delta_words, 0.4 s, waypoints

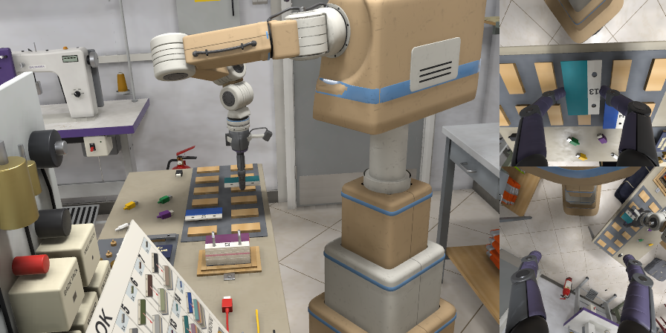R 154 96 1488, 0 100 0, -79 0 -61, 126, tips 0 -74 146, 0 74 147. L -53 553 1268, -1 100 1, 5 1 -100, 50, tips 0 34 146, 0 -33 146. Base. Camera 623, -2 38 93, 100 6 0

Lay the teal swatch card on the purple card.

R right 0 tipaway 0 L left 71 up 16 near 50 tipnear 1 close 15t500483496i500525494 B501500500
